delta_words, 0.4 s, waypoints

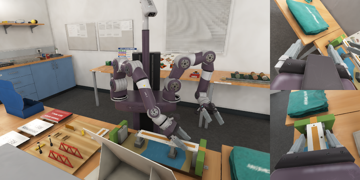R 242 548 683, 71 61 -36, -45 0 -89, 71. L 479 544 873, 11 41 -91, -89 -36 -27, 94. Base. Camera 651, -1 35 94, 100 3 0

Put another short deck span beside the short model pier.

R up 19 away 1 tipaway 0 L right 0 tipaway 0 B500500500
